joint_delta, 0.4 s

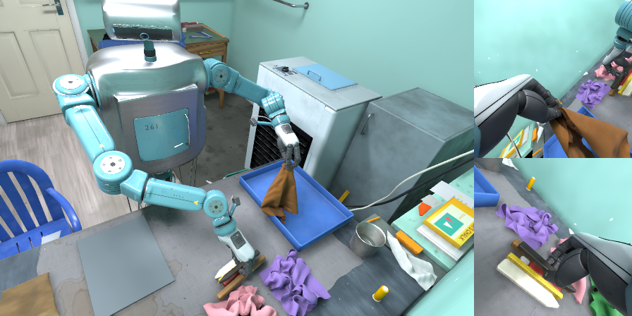R joints 79 0 -91 55 40 -54 61, 633 40 49, 5 2 -100, 98 19 5, 11, tips 15 33 123, 22 59 125, 4 59 124. L joints 16 60 -1 136 38 -66 37, 487 302 233, 41 -6 -91, -90 13 -41, 0, tips 13 -41 124, 22 -51 126, 4 -53 124. Torso joints 298. Base. Camera 945 -253 814, -62 46 -64, 53 84 9

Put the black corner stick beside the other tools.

R496497499493498504499489t502515495i499489496m500496499 Lt505473487i496521490m501504497 B500500500
